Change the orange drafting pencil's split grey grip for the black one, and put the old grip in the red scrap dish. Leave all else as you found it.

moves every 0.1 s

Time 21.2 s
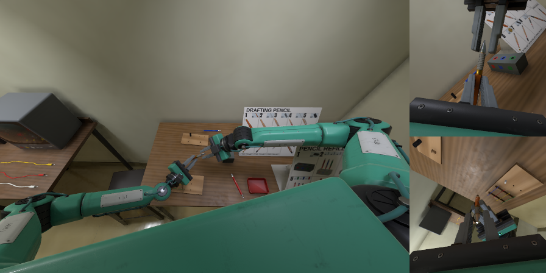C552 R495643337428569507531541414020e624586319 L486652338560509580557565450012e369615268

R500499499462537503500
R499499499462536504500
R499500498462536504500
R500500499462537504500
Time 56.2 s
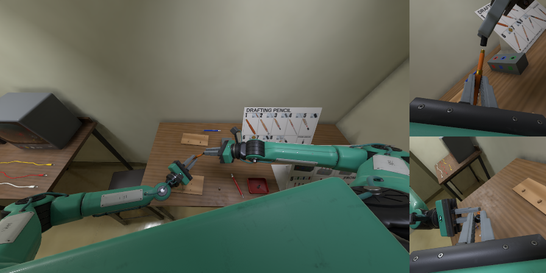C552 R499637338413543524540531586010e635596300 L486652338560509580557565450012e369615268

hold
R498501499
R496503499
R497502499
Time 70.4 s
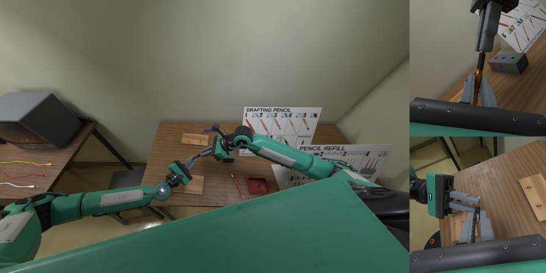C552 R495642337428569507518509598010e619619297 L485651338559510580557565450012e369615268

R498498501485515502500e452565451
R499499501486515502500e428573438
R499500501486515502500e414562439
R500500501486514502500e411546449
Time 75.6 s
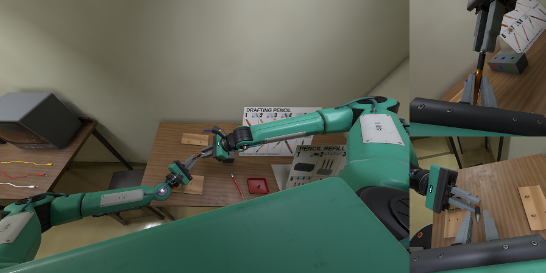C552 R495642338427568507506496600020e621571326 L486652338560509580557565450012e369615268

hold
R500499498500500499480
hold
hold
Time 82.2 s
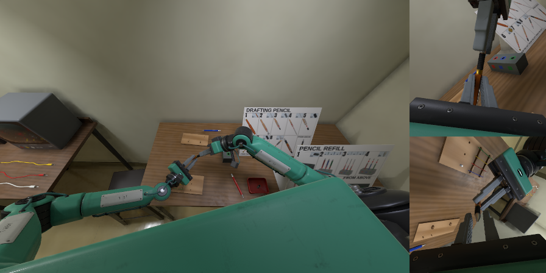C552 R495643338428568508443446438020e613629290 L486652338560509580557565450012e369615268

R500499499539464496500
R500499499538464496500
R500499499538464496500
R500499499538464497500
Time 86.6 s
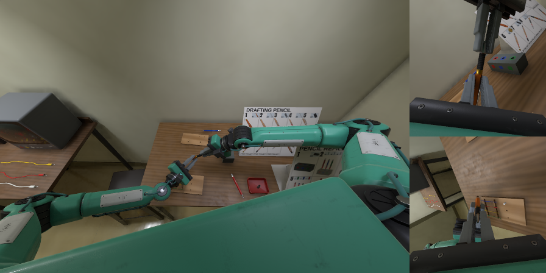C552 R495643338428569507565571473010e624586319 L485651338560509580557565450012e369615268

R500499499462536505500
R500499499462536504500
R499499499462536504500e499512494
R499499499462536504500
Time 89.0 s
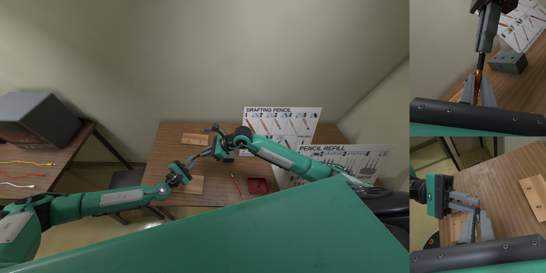C552 R494642338428569507521512597010e617623295 L485651338560510580557565449012e369615268

R499498500484515502500e458551460
R499499500485515502500e432567443
R499500500485516501500e415562440
R500500500486515501500e411546449
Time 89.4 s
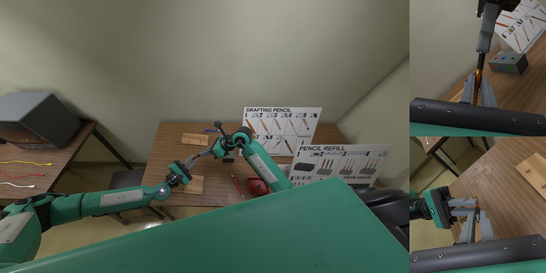C552 R494642338427568507538532587010e592647274 L485651338559509580558564450012e369615268

R500500500487513501500e419529461
R500500500492508501500e449513479
hold
hold
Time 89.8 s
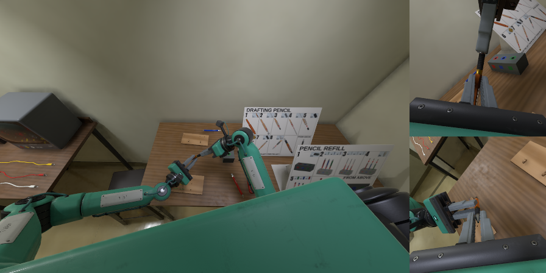C551 R495643338428569507548543576010e570654263 L486652338559509580557565450011e370615268

R501499499
hold
hold
R500499499500500500520
hold
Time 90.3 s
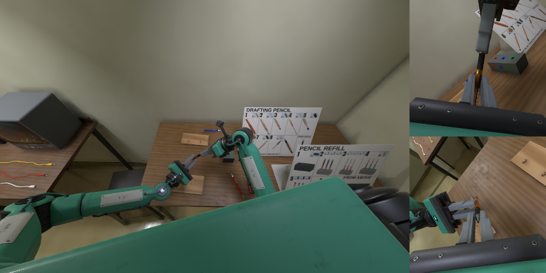C551 R495643338427568507548543577010e570654263 L486651338559509580557565450011e369615268

hold
hold
R506494498e498500501
R517484497e497500502
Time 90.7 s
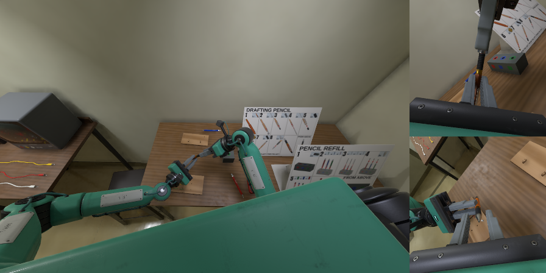C552 R496642338427568507548543577030e570654263 L486652338560509580557565450010e369615268

R526477497e497500505 L498501504493498497500
R531475498e499499508 L495504511479494491500
R527480500e500499508 L492506517470490487500
R514490500e499499505 L491507518468487487500
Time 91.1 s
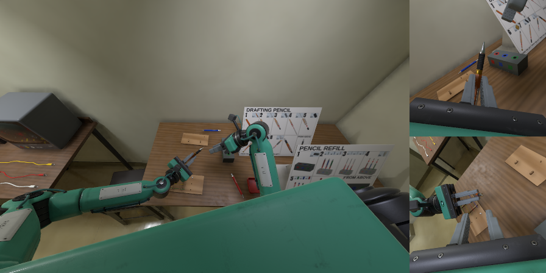C551 R507632337427568508548543577030e569654265 L483653343555524580568543441010e369612271

L491507517469485487500
L491507516470483487500
L490507516471481487500
L490507516471479488500
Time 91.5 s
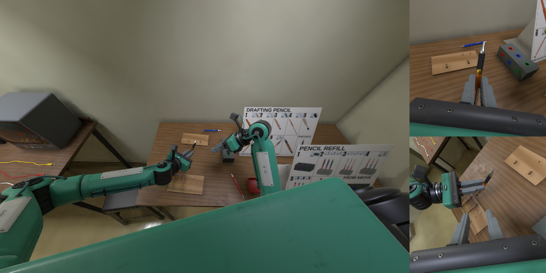C552 R508632337427568507548543577030e569654265 L479657350542551575587501451010e371606279

L490508515472477489500
L490507515474475490500
L490507515476473491500
L490508514477472492500
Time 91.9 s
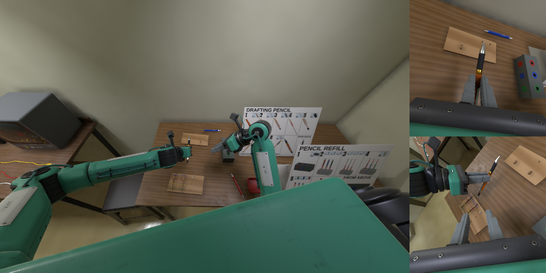C552 R508632337427568507548543577030e569654265 L475660357525573563596474491010e376604287

L490508513479471493500
R500499499 L490508513480469495500
L489508513481468496500
L489509513483467498500
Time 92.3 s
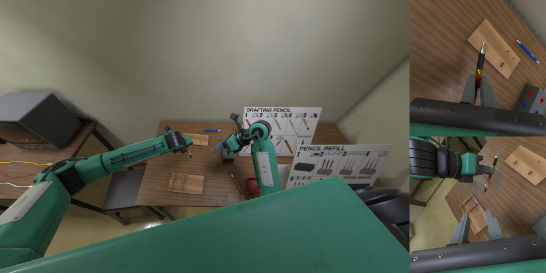C552 R508632337427568507548543577030e569654265 L470664364507589545585471544010e386607293

L490510512485466500500
L491510512487466501500
L491511511488465503500
L491513508489465505500
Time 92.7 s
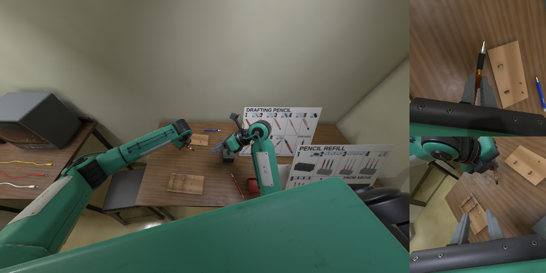C552 R508632337427568507548543577030e569654265 L466669369487596523551486585010e400610299

L492515505491465506500
L493517503493465508500
L495519501495473508500
L498523499498487504500
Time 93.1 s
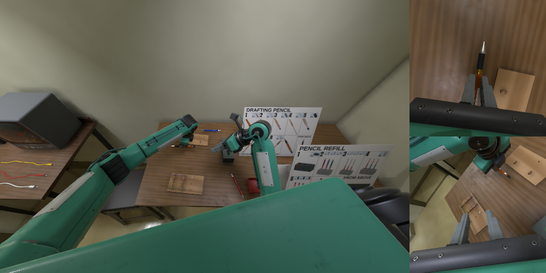C552 R508632337427568507548543577030e569654265 L463676371472596503509499600010e416612303

L499522499
L499516499
L499509499
L500503499
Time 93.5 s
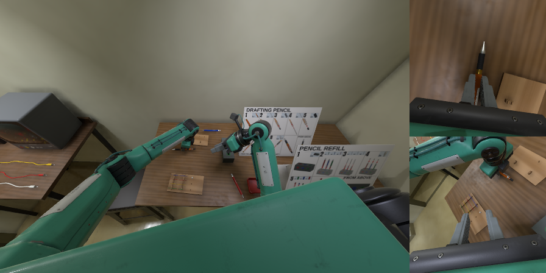C552 R508632337427568507548543577030e569654265 L463684371469595500502500600010e420614302

hold
hold
hold
L500499499500500499518
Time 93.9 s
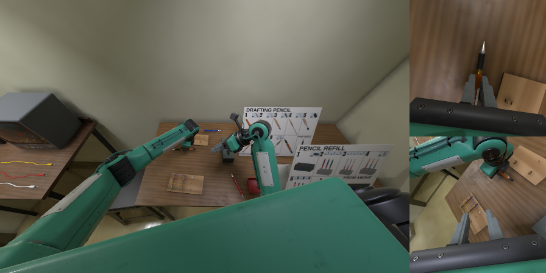C552 R508632337427568507548543577030e569654265 L463684371469595501502500600010e420614302

hold
hold
hold
L500496499
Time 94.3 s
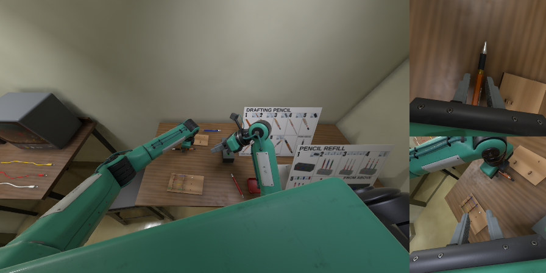C552 R508632337427568507548543577030e569654265 L463685371469595500502500600028e420614302

L501483498e494492504
L503467496
L509458492
L515456487
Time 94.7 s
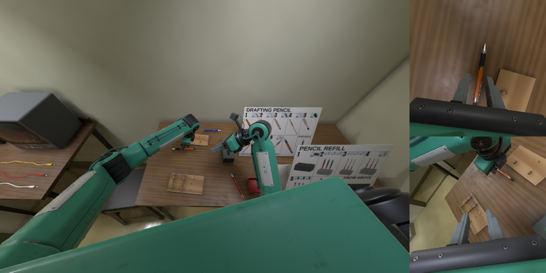C552 R508632337427568507548543577030e569654265 L465673370470595501502500600028e416610303

L519455483
L519459483
L512475489
L504491496
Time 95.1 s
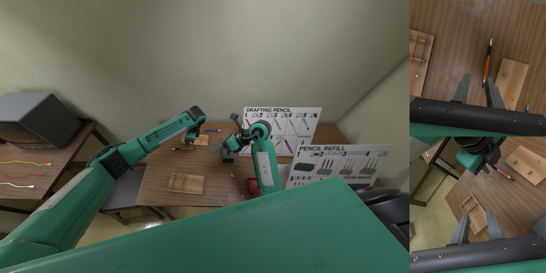C552 R508632337427568507548543577030e569654265 L472657364469595501502500600028e416607305

hold
hold
hold
hold
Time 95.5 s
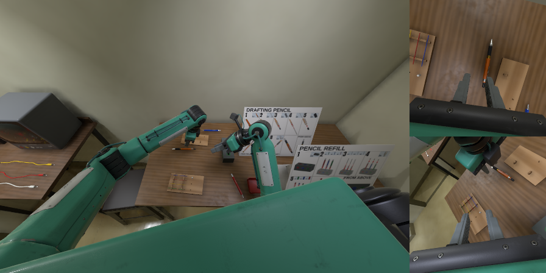C552 R508632337427568507548543577030e569654265 L472657364469595500502500600028e416607305

hold
hold
hold
hold
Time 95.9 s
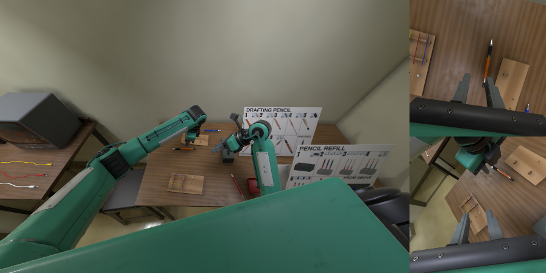C552 R508632337427568507548543577030e569654265 L472657364469595500502500600028e416607305

hold
hold
hold
hold
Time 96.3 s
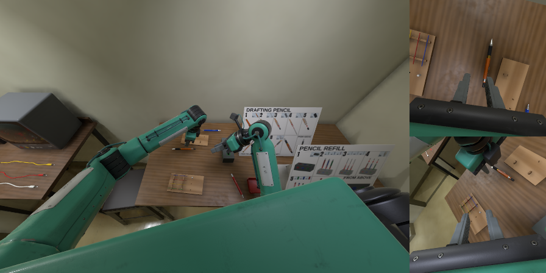C552 R508632337427568507548543577030e569654265 L472657364469595500502500600028e416607305

done
